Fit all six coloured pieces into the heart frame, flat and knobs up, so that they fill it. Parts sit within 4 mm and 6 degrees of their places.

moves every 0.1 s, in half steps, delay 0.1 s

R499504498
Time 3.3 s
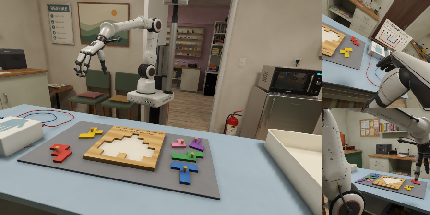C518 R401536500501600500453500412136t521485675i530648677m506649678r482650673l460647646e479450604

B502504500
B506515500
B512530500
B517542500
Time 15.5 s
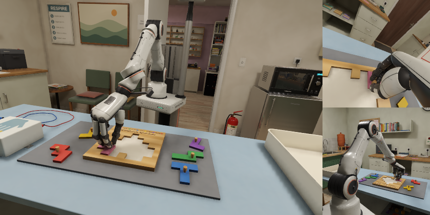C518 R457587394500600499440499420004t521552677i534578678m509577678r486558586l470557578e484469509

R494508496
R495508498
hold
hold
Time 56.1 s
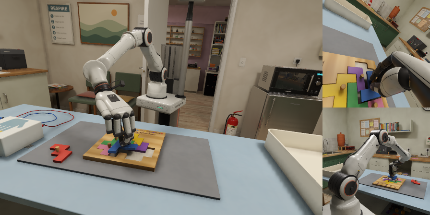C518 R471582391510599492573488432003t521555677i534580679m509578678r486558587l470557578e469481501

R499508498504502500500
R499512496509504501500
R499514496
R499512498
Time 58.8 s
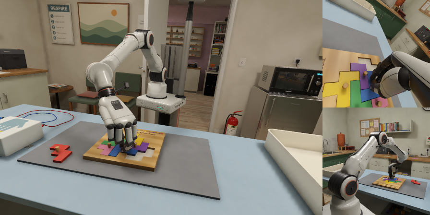C518 R471587391500600503572502430007t521553677i534582679m509580678r486558586l470557578e471484498

R495476498t500494500m500506500r500500503l500500502
R481468495500506500500i500504499m500505500r500498504l501498504
R460466492500512500500r500498504l501498504
R425476489500524500500r500500503l501499503
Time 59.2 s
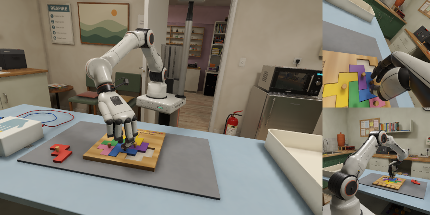C518 R470582391500600503571502429019t521547677i534587678m509586678r486558589l469556581e471482499

R396492488501538502500r500500503l500500502
R378504487501544502500
R377502485498544501500r500500502
R377502485497544503500
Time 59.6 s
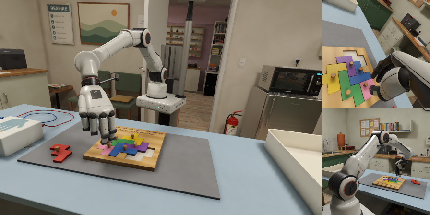C518 R447579389501600503548503412020t521546677i534588678m509587678r486557593l469555584e463483501

R380502486497544503500
R384504486497544503500
R389506487497540503500
R409512487497532503500
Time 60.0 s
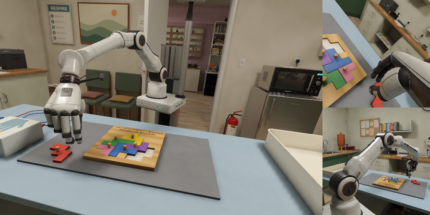C518 R425579386501600502521502402020t521546677i534588678m509587678r486557594l469555584e458486502

R431518489500522504500
R460522492500512504500
R484524493
R498516494
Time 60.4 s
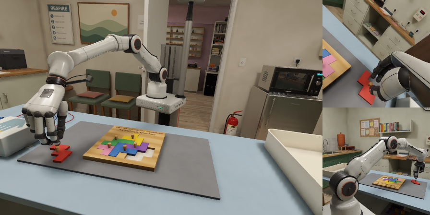C518 R410581385501600502503502400020t521546677i534588678m509587678r486557594l469555584e454491501

hold
hold
hold
hold
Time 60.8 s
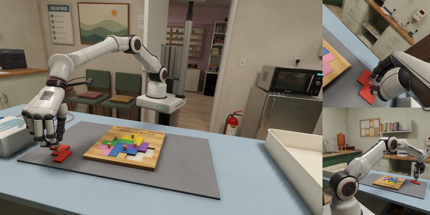C518 R410583384500600501503501400020t521546677i534588678m509587678r486557594l469555584e454492500

hold
R499504496
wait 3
R499514496
R499522496499500498500
R499530496
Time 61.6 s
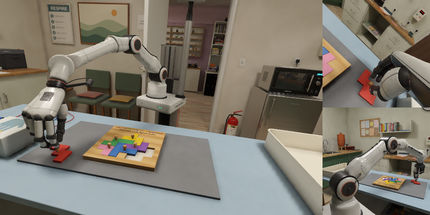C518 R410584384500600501503501400020t521546677i534588678m509587678r486557594l469555584e454492500

R499530496
R499526498
R499518496
R497510497
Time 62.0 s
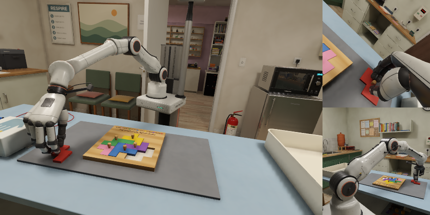C518 R410589384500600501503501400020t521546677i534588678m509587678r486557594l469555584e453494499

hold
hold
Rt500504500i499498500m500498500
Rt500506500i499496500m500495500
hold
